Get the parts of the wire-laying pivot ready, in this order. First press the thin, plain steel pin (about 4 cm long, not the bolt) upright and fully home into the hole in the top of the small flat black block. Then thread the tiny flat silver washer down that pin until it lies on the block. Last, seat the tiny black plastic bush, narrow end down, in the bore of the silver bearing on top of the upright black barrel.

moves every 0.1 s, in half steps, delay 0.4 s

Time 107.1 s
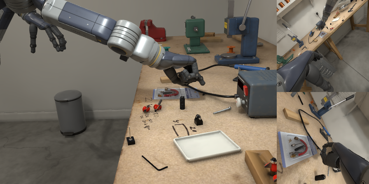C521 R527568422538591484580476554000t533578595i529610621m505540564r490537559l478537555e420494430 L407545497504600492405506531096t515512623i521394624m504394625r487393622l472396602e334554525

R494504504479506505500e489534549
R495504509477506505500
R495504509477506505500e489550547
R497500503486504503500
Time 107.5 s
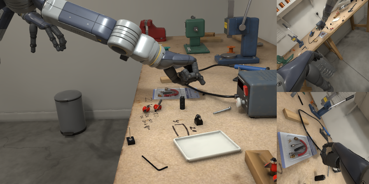C521 R527568422538591483581477554000t533578595i529610621m505540564r490537558l478537555e420494430 L407544496504600492405506531096t515512623i521394624m504394625r487393622l472396602e334554524

R497498501496502501500
hold
hold
hold
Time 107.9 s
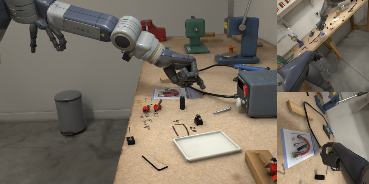C521 R527569423533588466584489554000t533578595i529610621m505540564r490537558l478537555e418501440 L407545497504600492405506531096t515512623i521394624m504394625r487393622l472396602e334554524

R496498501
hold
hold
hold
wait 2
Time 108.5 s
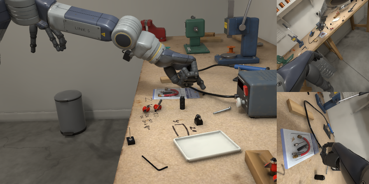C521 R527569423533588466584489553000t533578595i529610621m505540564r490537558l478537555e417503441 L407544497504600492405506531096t515512623i521394624m504394625r487393622l472396602e334554524

R496504501
R496510499
R496512499
R498510499
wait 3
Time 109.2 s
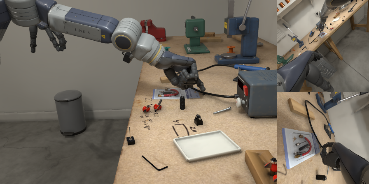C521 R527571422533588466584489553000t533578595i529610621m505540564r490537558l478537555e417503441 L407544496504600492405506531096t515512623i521394624m504394625r487393622l472396602e334554524

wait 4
R496498499
R496500499
hold
R494498498
R492498497
R492498499
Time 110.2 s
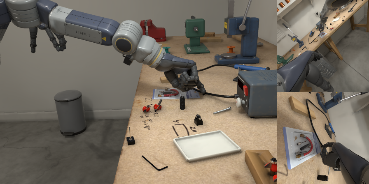C521 R527572423533588466584489553000t533578595i529610621m505540564r490537558l478537555e418504441 L407544496504600492405506531096t515512623i521394624m504394625r487393622l472396602e334554524

R492496499
R492496497
R491498495
R491498497
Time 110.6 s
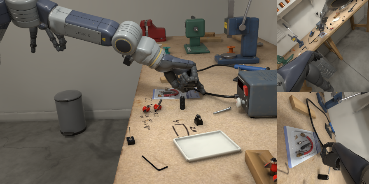C521 R527572422533588466584489553000t533578595i529610621m505540564r490537558l478537555e418504441 L407544496504600492405506531096t515512623i521394624m504394625r487393622l472396602e334554524

R492498497
R492498497
hold
hold
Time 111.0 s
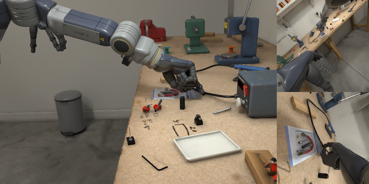C521 R526572422533588466584489553000t533578595i529610621m505540564r490537558l478537555e417503441 L407544496504600492405506531096t515512623i521394624m504394625r487393622l472396602e334554524

hold
hold
hold
hold
